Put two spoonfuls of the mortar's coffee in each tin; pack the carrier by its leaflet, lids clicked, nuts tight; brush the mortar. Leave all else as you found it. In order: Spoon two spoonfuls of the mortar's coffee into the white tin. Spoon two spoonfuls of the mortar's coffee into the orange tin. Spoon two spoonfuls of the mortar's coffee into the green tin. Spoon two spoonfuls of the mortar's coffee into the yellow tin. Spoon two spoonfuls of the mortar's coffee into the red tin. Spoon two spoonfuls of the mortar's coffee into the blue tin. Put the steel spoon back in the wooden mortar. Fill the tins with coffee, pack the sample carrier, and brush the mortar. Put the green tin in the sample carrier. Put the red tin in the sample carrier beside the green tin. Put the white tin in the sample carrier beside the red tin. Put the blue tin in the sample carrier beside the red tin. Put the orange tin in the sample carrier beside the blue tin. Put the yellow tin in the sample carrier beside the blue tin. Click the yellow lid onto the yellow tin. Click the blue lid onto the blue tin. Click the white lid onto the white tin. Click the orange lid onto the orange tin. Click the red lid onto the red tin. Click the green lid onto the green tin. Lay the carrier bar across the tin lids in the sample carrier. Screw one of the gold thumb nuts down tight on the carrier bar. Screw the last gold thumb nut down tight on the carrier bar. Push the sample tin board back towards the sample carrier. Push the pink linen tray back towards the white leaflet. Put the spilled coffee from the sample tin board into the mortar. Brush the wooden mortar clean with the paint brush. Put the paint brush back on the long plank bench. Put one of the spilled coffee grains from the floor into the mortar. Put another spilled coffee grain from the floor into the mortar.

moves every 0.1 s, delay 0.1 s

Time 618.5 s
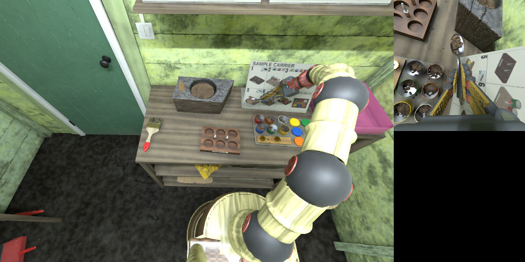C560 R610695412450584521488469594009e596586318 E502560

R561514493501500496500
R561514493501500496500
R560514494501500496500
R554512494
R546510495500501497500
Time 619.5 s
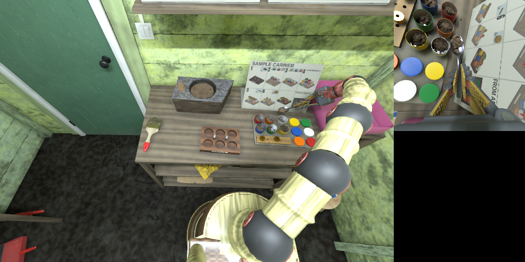C560 R659708407457587522485469594009e621612319 E502560

hold
hold
hold
hold
R497498499
hold
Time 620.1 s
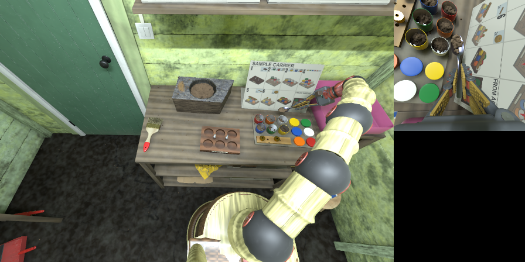C560 R659708408457588522485469594009e621612319 E502560

hold
hold
R501498493500500498500
R504498486501500496500
R506496480501500495500
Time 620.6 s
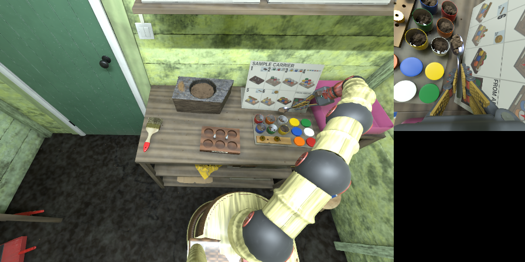C560 R660708406459588522485469594009e620608317 E502560

R507496476501500493500
R505497479501500491500
R501496485502500488500
R496495492502500485500
R493493496502500483500
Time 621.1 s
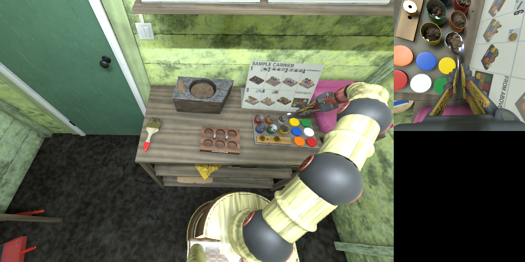C560 R662707397474593526480468593009e613593310 E502560

R491491498502500482500
R491490498503500481500
R491489497503500481500
R490488497503501482500
R489487497502501483500
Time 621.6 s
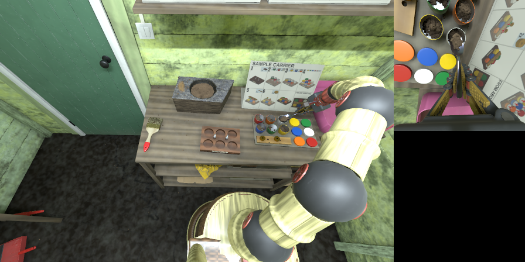C560 R659704396504595531470472591009e601580306 E502560

R489487497502500483500
R488488498502500483500
R487488498503500484500
R487488498503500484500
R488488497503500484500
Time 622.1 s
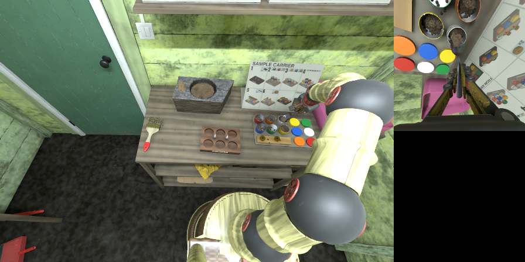C560 R653698395536586536462479590009e584572299 E502560

R488488498503500485500
R489488498502501486500
R491488498502501487500
R492488498502500489500
R493489497502500490500
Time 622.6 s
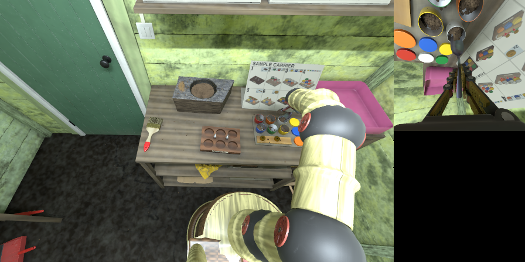C560 R648692395557572539457485589009e572582288 E502560

R494490498502500492500e490508495
R496493498501500495500e496503501
Re499501503
hold
hold
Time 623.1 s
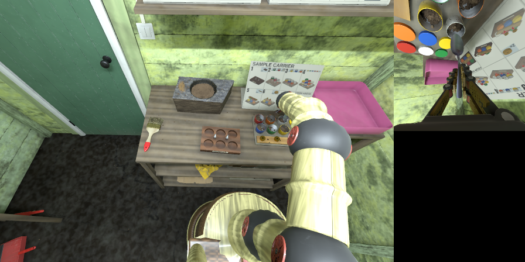C560 R646689394564566540456488589009e569584286 E502560

hold
hold
hold
R500498499
hold
hold
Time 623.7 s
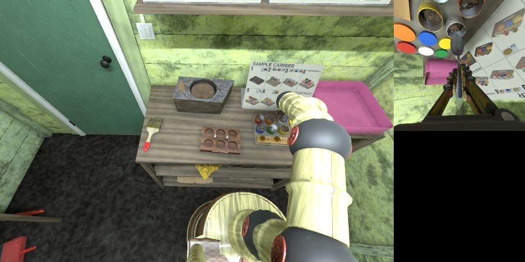C560 R646689394563566540456488589009e569584286 E502560

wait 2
R499490498501500500500
R497481498
R487473501502500500500
R473472505502499500500
R457474511501499499500
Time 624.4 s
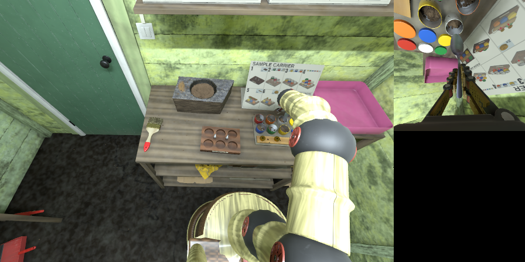C560 R643683394563565542455486588009e567581283 E502560

R445479516500498499500
R441482518500498498500
R441483518500498498500
R441483517500498499500
R441483517501497499500
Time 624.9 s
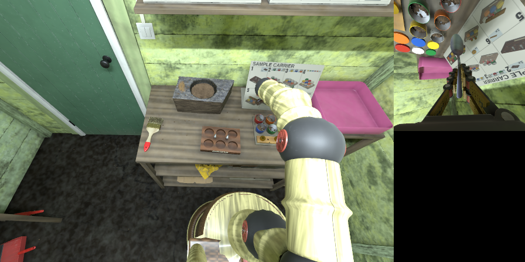C560 R613671404564562545452487587009e556576282 E502560

R441484517501497499500
R441486517500498499500
R441487518500498499500
R441490518501497499500
R441492518501497499500
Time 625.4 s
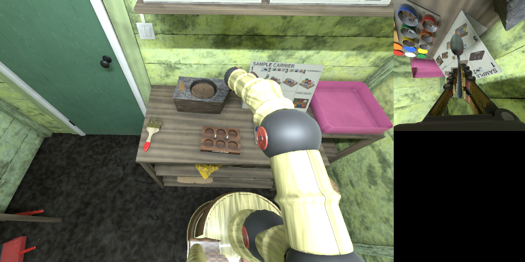C560 R581664414564560548448488585009e546576287 E502560

R442493517501497498500
R442495517
R441497517501497499500
R441499518500497499500
R441500518501497499500
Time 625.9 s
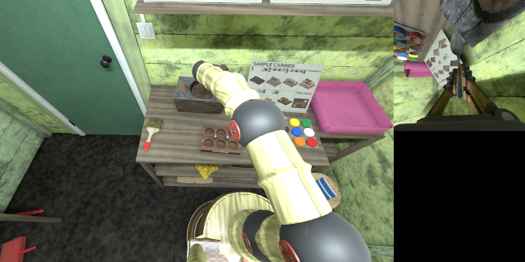C560 R548662424564558551444489582009e533581298 E502560

R441502518501497499500
R442502517501497498500
R442502517501497498500
R443502516501497499500
R454506513501497499500
